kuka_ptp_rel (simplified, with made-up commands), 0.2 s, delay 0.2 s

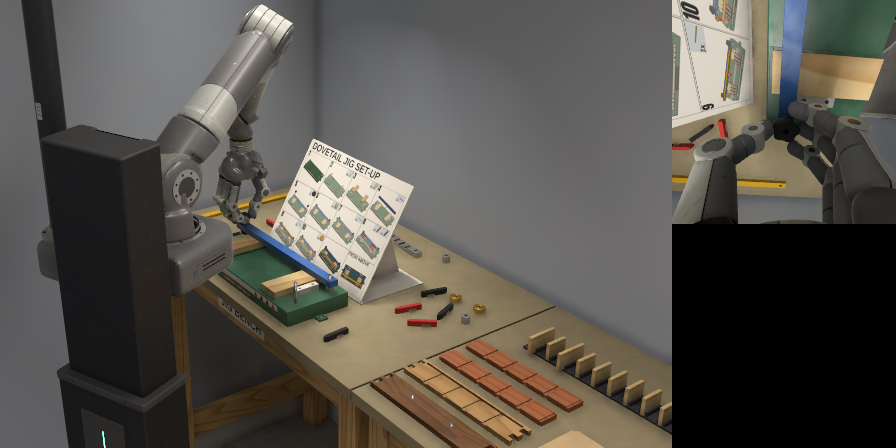R joints 7 51 40 99 -58 54 -119, 584 213 101, 0 0 -100, -93 37 0, 29, tips 0 -25 175, 30 14 174, 0 28 178, -30 16 175. Torso joints 881. Base. Camera -1189 -1151 1053, 78 48 -40, 52 -85 0

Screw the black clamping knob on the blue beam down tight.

PTP_REL {A1 -2.85, A2 -1.33, A3 -3.92, A4 -0.11, A5 4.76, A6 -1.67, A7 20.83}
GRIP(15.1)
SET_thumb({thumb_x 0.0, thumb_y -4.1, thumb_z 2.1})
SET_index({index_x 0.0, index_y 1.7, index_z 1.0})
SET_middle({middle_x 0.0, middle_y 2.0, middle_z 1.0})
SET_ring({ring_x 0.0, ring_y 2.3, ring_z 1.3})
